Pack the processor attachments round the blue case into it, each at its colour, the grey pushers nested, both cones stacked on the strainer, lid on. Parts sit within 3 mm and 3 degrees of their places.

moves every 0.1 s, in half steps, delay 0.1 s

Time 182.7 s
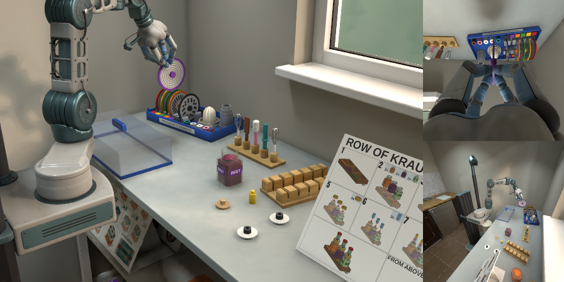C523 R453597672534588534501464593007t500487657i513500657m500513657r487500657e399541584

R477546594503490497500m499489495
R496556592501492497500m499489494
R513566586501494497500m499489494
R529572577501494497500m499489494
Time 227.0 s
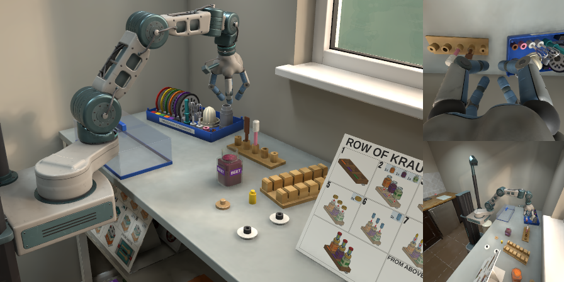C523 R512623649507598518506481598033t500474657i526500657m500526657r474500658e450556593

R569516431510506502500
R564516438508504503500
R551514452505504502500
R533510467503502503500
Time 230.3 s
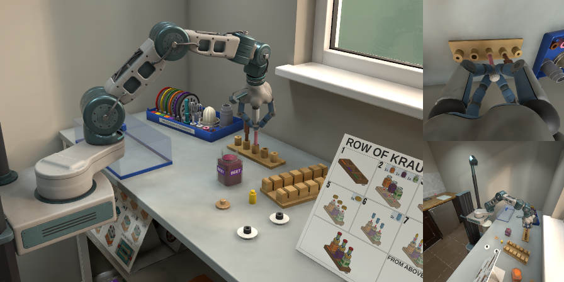C523 R531640630506597525511475596015t500485657i516500657m500518657r484500656e465562584

R496444500
R482436499
R461436502498498501500
R437446516498496501500
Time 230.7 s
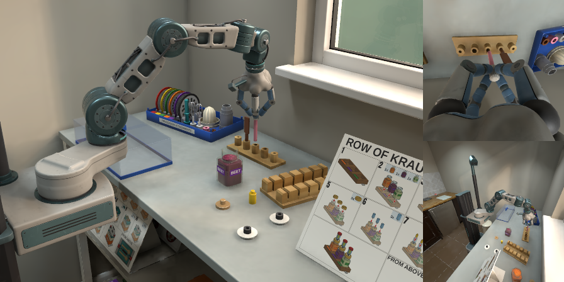C523 R529628630506597525511475596014t500485657i516500657m500518656r484500656e463558582

R419458535498494501500
R415476554500494500500
R421490572500494500500
R430500583503492501500
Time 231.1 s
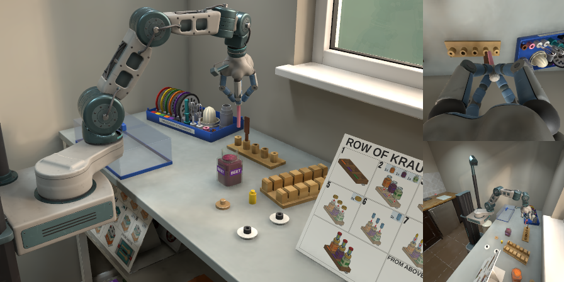C523 R514619636506597524508475597014t500485657i516500657m500518656r484500656e451552584

R435504589503492501500
R441508591503492501500
R446510593500492500500
R449512591500492500500e488528552
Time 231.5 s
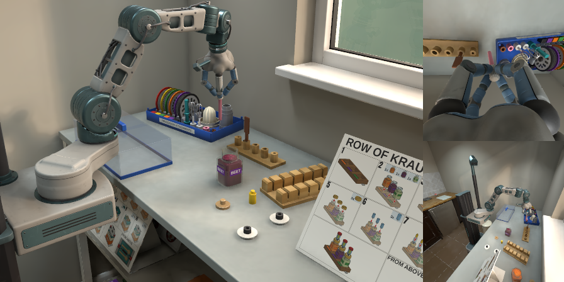C523 R500620655504597526503474597014t500485657i516500657m500518656r484500656e444552592

R456510586500494500500
R466508566500496500500
R480504542500496500500
R490502522
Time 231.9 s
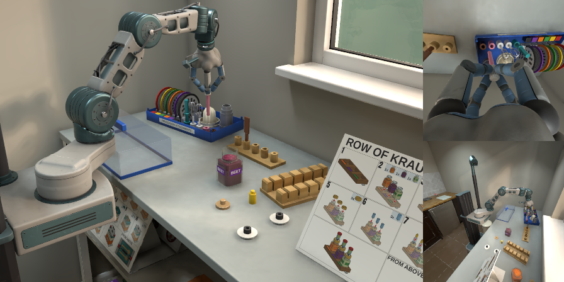C523 R490622673502597525498475597014t500485657i516500657m500518656r484500656e444558602

R496500511
R500500504
R500500500502500499500
hold
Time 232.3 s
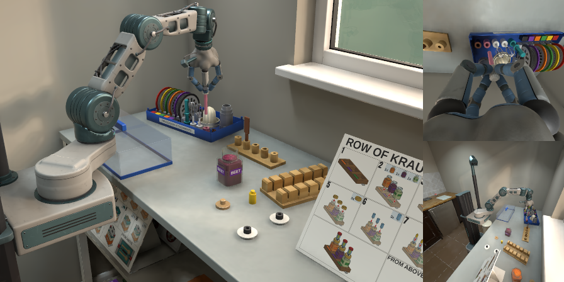C523 R489622676502597525497475597014t500485657i516500657m500518656r484500656e444559604

hold
hold
R500518500496500502500
R500534500495500503500
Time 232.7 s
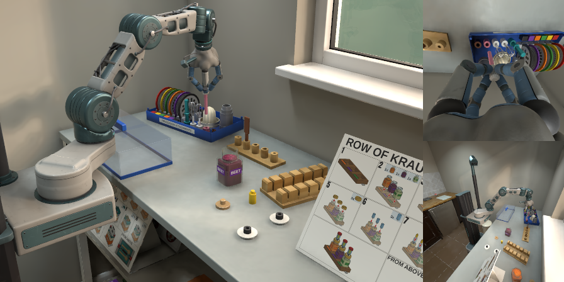C523 R489622676503597526497474597014t500485657i516500657m500518656r484500656e443559604

R501546502495500503500
R502548499
R499540498
R499530498
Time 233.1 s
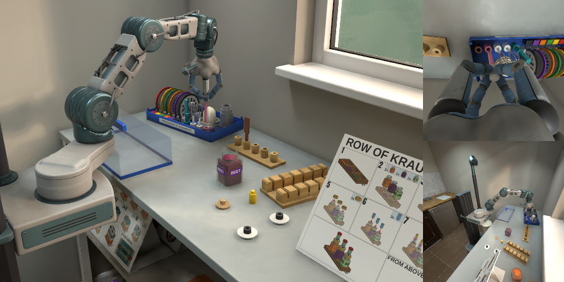C523 R489631676501597522498478597014t500485657i516500657m500518656r484500656e444562606

R500522500
R500518500
R500510500
hold
